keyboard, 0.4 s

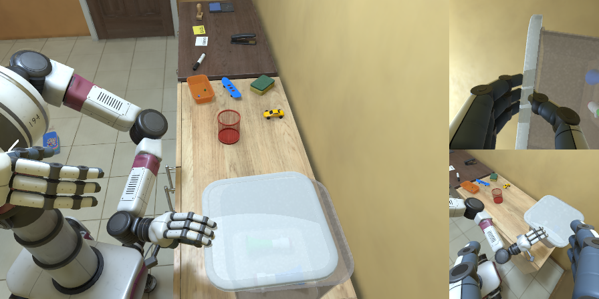R -256 388 313, 59 61 54, 76 -17 -63, 126, tips 0 -75 145, 23 74 147, 0 74 147, -23 74 147. L -45 679 347, 94 -26 -22, 26 96 -4, 0, tips 0 9 145, 23 -8 146, 0 -8 146, -23 -7 147. Camera 903, -1 74 67, 100 1 0

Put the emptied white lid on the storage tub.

L> f2 thumb 0 21 11 index 0 -20 11 middle 0 -17 9 ring 0 -18 11
